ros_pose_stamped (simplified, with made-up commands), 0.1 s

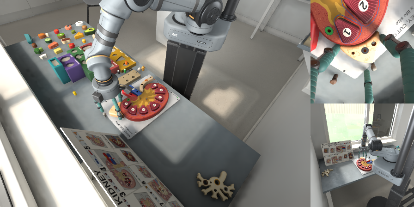R 528 -162 13, -1 2 -100, 49 87 1, 100. Base. Camera 850 178 653, -56 -22 -80, -43 90 4
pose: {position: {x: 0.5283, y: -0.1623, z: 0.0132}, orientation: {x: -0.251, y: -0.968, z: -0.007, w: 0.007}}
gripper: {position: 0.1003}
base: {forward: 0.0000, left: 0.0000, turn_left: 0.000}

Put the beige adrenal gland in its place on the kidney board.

gripper: {position: 0.1115}
base: {forward: 0.0000, left: -0.0001, turn_left: 0.000}
